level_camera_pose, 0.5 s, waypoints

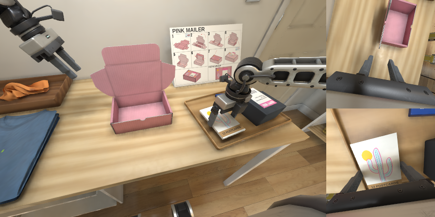R 236 382 315, 0 100 0, 93 0 37, 104. L -307 216 391, 36 93 8, 22 0 -98, 43. Base. Head -13 46. Camera 1228, 0 72 70, 100 0 0
R559596329500600500593500537104 L423554348536593508522500402043 B500500500 E500500

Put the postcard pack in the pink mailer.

R557581330500600500595500530096
